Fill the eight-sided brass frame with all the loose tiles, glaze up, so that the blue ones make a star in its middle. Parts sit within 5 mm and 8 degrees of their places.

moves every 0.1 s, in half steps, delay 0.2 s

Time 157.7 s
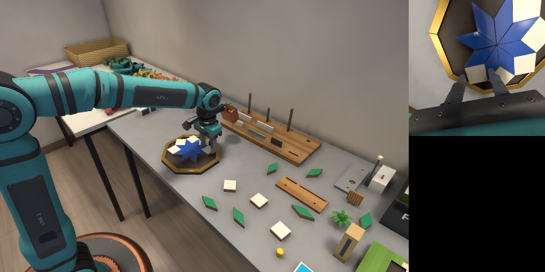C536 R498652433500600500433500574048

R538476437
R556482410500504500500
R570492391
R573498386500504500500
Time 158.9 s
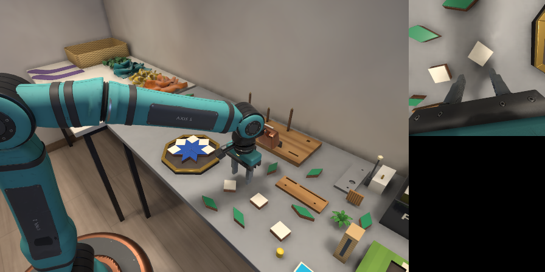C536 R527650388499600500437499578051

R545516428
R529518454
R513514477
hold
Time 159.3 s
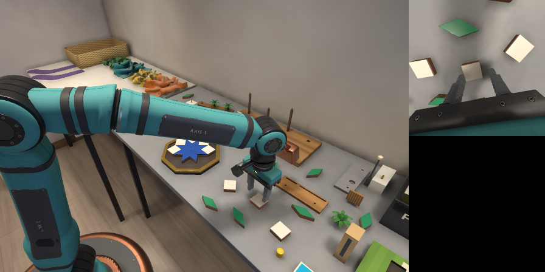C536 R538652373499600500438499579051

R498500499
hold
hold
hold
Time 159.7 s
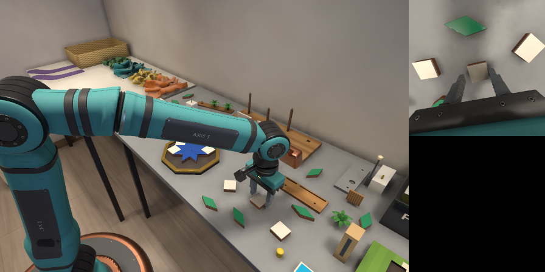C536 R539654371500600500438500579051

hold
R496504502
R495510504
R494512505
R498508503
hold
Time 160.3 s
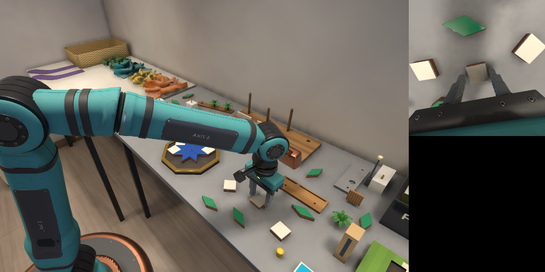C536 R538655371500600500438500579051

hold
R497498500500500500486
hold
hold
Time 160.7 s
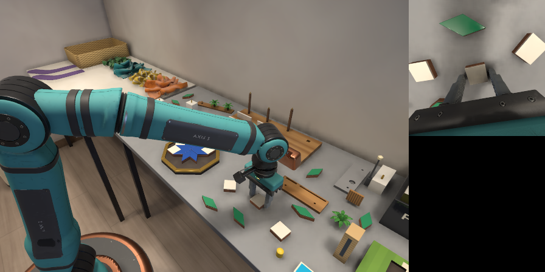C536 R538656371500600500438500579051

hold
R497494500
R491478505500500500496
R479462514
R452448536501498498500
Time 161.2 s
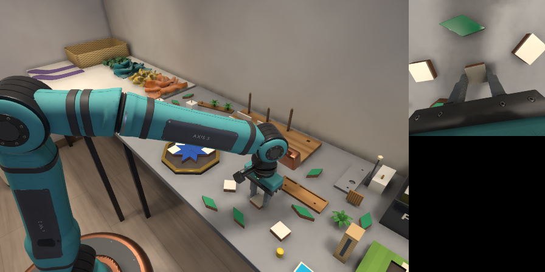C536 R538656371500600500438500579040

R423448557
R399458574500496500500
R390470581
R388484582
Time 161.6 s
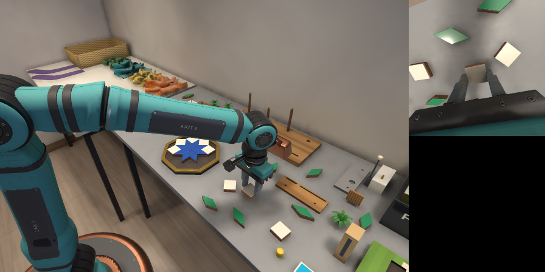C536 R530648378500600500438500578040

R386490583502498501500
R386494583502496501500
R386496583
R386498582
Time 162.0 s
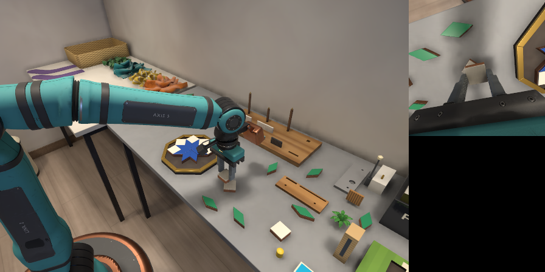C536 R511646392500600500436501577040

R388498581502498501500
R393500577502496501500
R404502570
R427510554
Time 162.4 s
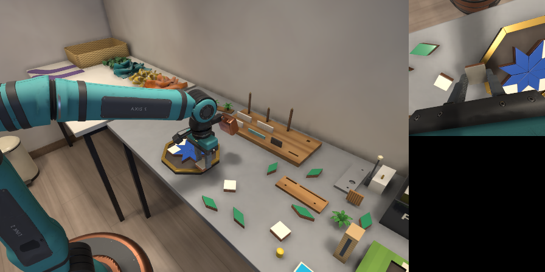C536 R491645406500600500435501576040

R453514536502498501500
R476514516
R490506505
hold
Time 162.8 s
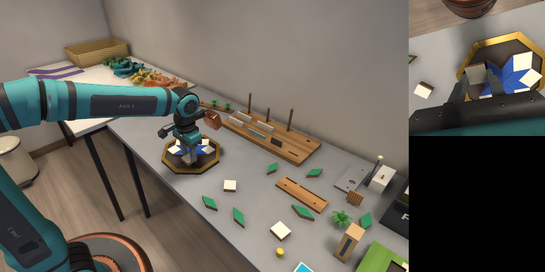C536 R480647415500600500433500575040

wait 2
R500506500
R501512501
R502516504
R502512507
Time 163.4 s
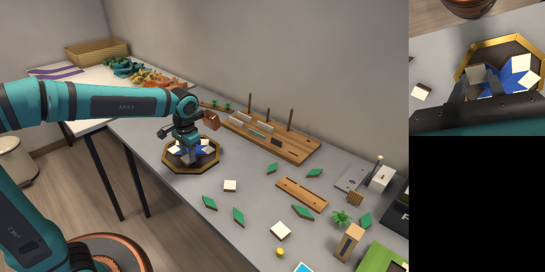C536 R479648415500600500433500575040

R500510506
R499510501
R499508499
R499504499
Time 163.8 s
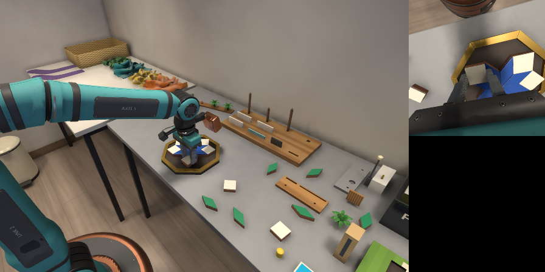C536 R480651417500600500433500575040

hold
hold
hold
R499498499500500500510
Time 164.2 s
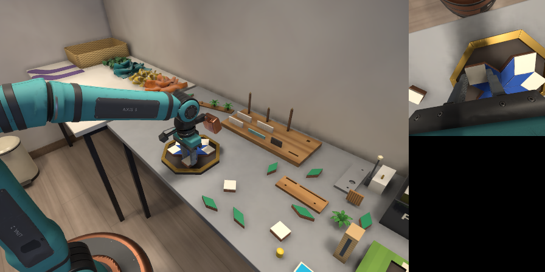C536 R480652417500600500433500575040

R499498499500500500508
hold
hold
R504492493
R514480481
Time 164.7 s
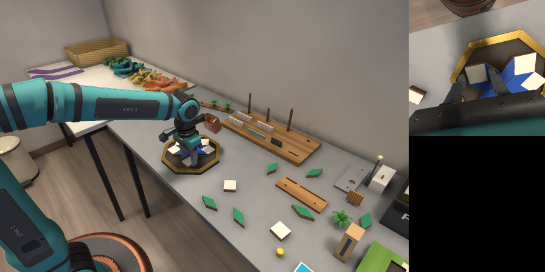C536 R480652417500600500433500575050

R536474460500502500503
R563478433500504500500
R584488411500504500500
R595496400498506499500
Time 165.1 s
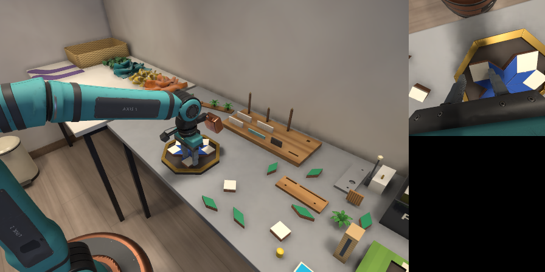C536 R482650414500600500434500575050

R596500398
R595502397498504499500
R596500397500504497500
R596502395498506499500
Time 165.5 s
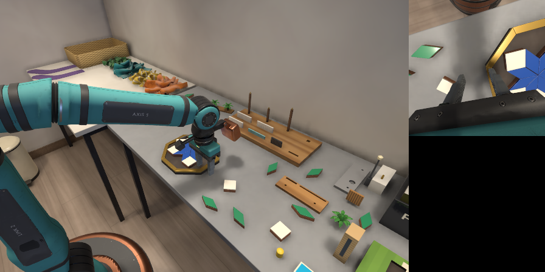C536 R497649399499600500436499577051

R597502396
R595502397498504499500
R596502397498504499500
R595502397498504499500
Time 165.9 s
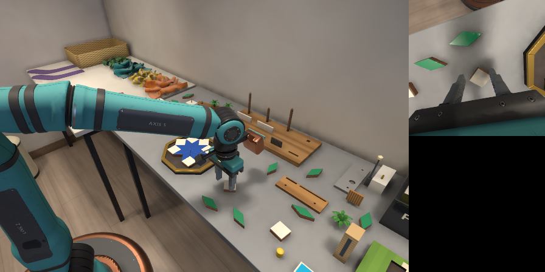C536 R514649381499600500438499579051

R596502397498504499500
R597504398498504499500
R593504402498506499500
R586506410
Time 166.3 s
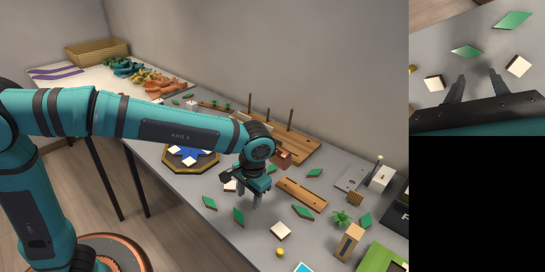C536 R530650364499600500440499580051

R568510426498504499500
R547516448
R526516470498502499500
R511510488
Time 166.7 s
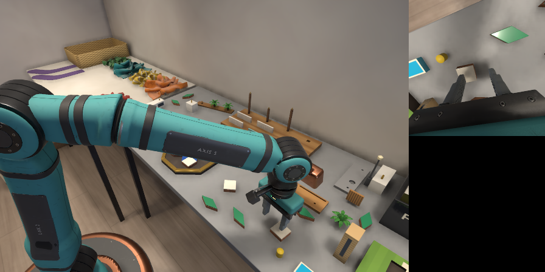C536 R546651348499600500442499582051

hold
hold
hold
hold
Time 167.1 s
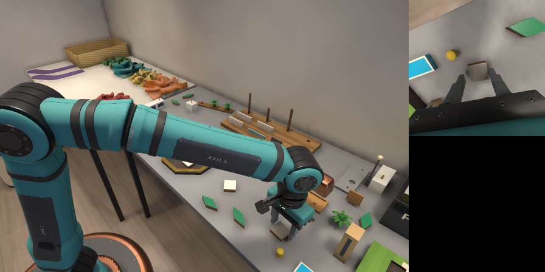C536 R549654344500600500443500582051

hold
hold
R498496503
hold
hold
R497498501
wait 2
R496504502
R494512505
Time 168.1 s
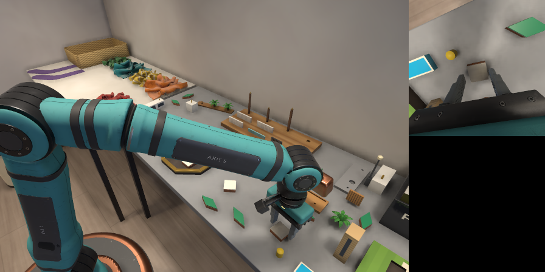C536 R549654344500600500443500582051

R494512505
R495508504
hold
hold
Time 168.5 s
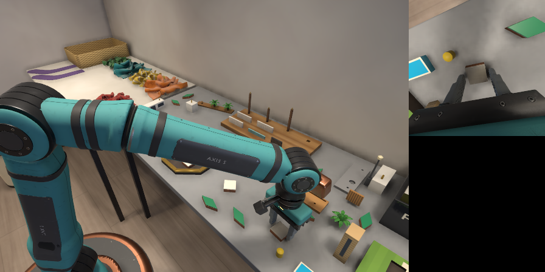C536 R548656345500600500443500582051

R499498502501500498486
hold
hold
R498498499500500500500
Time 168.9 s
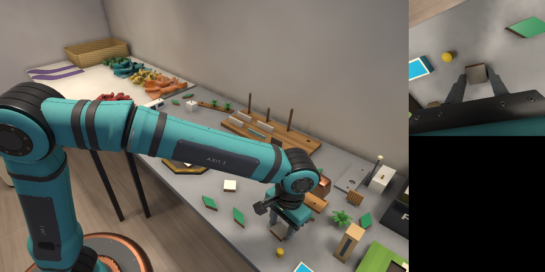C536 R548656345500600500443500582041

R497494501
R493480507500504500496
R485462519500508500500
R464450546500516500500
R443448575500520500500
R428458596500524500500
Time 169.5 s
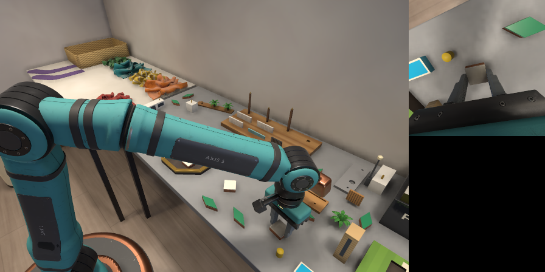C536 R548654346500600500445500583040

R422470607500524500500
R420482607502524501500
R419488607502524501500
R419492609502524501500
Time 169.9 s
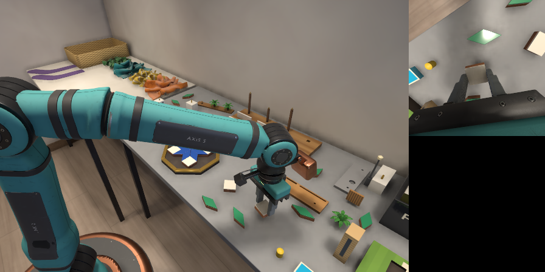C536 R537647360500600500456501590040

R418494607500524500500
R419496609500524500500
R417498608502524501500
R420498609502524501500
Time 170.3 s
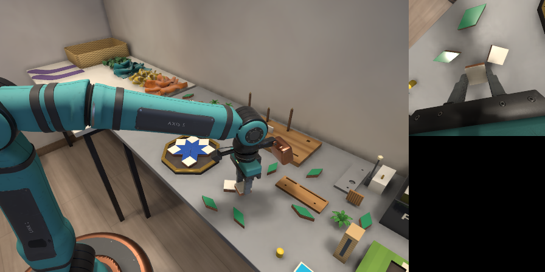C536 R524646378500600500469500595040

R419498608502524500500
R419498608502524500500
R420498606502524500500
R425498599502524502500
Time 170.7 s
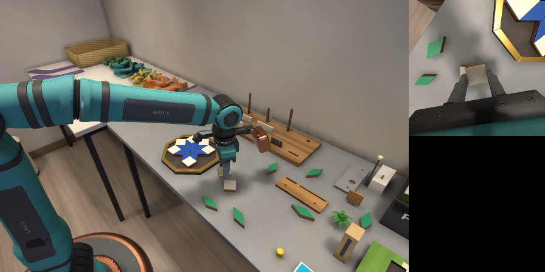C536 R510646397500600500484501599040

R432502588500524502500
R448508567500520502500
R467514545502516500500
R484512522502510500500
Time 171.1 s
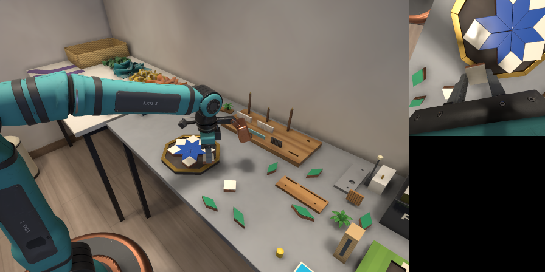C536 R497646415500600500498500600040

hold
hold
hold
hold
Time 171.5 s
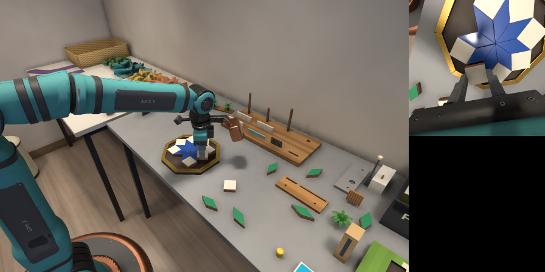C536 R493648421500600500506500600040

hold
hold
R500498496
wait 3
R498504498
R498512498
R496514500
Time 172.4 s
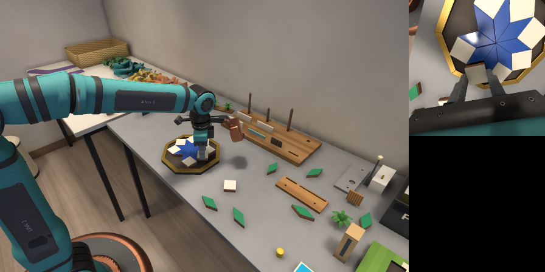C536 R493648420500600500506500600040

R494512502
R494510502
R496510500
hold
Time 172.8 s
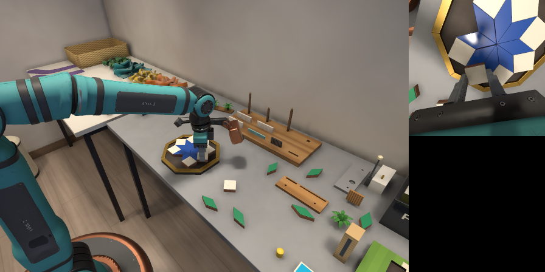C536 R492651421500600500506500600040

R498502498
hold
hold
hold
R498498500500500500510
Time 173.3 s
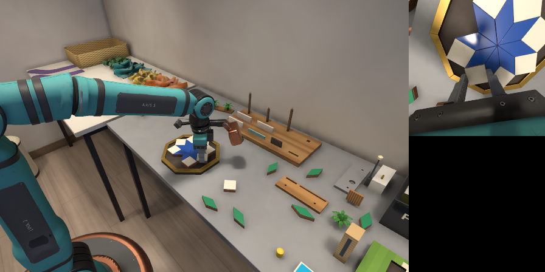C536 R492652421500600500506500600040

R498498500500500500508
hold
R500498498
R504492494500500500503
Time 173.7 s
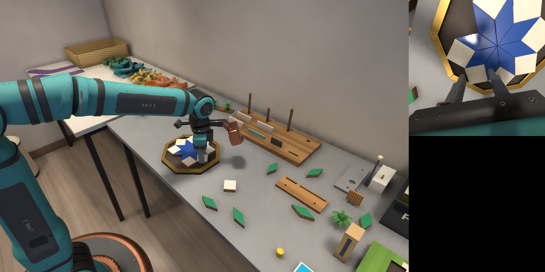C536 R492652421500600500506500600048

R509482483500502500500
R524476465
R540480439500504500500
R555490420500506500500
